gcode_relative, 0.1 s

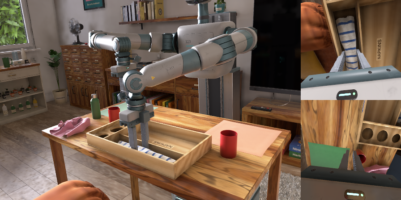R 548 -197 129, 1 0 -100, 100 0 1, 16. L 782 96 28, 0 1 -100, -100 1 0, 45. Base. Camera 1373 672 460, -73 -63 -28, -64 77 -6

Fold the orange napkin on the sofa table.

T2 G91 G1 X0.1 Y0.1 Z2.5
